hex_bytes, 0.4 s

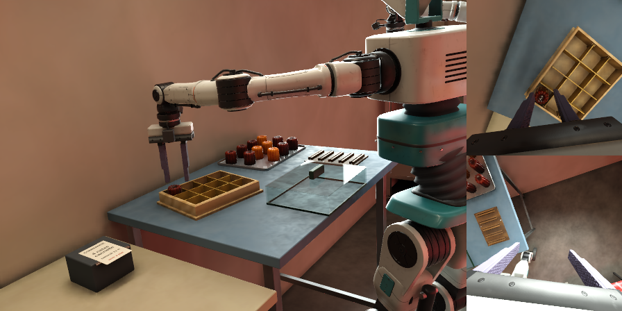R 588 251 1707, 0 100 0, 89 0 45, 128. L -216 429 1303, -1 100 0, 100 1 -7, 49. Base. Camera 508, -3 28 96, 99 10 0

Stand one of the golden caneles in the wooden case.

800800800800800800000B38AAE7A97F07FB8289D9800800800
